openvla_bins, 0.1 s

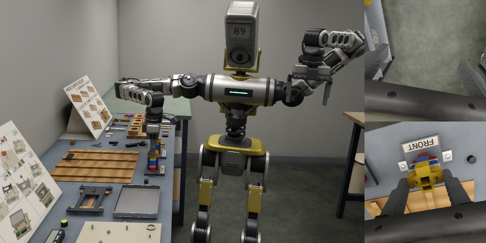R -117 115 1324, -4 96 29, 1 29 -96, 54. L 427 -73 1129, -4 96 29, 98 10 -19, 110. Base. Camera 595, 4 -96 -29

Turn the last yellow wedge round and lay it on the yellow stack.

128 128 128 128 128 128 160 128 128 128 128 128 128 255 128 128 128
